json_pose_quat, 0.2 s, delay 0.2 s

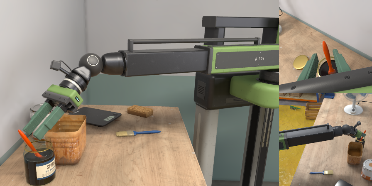R 200 -978 1030, 42 -68 -60, -86 -52 -1, 40. Camera 930 -949 1329, -90 33 -27, 34 94 2
{"arm": {"position": [0.200, -0.978, 1.030], "rotation": [0.217, 0.778, -0.441, 0.391], "gripper": 0.040}}

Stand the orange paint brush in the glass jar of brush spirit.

{"arm": {"position": [0.161, -0.913, 1.050], "rotation": [0.272, 0.745, -0.456, 0.404]}}
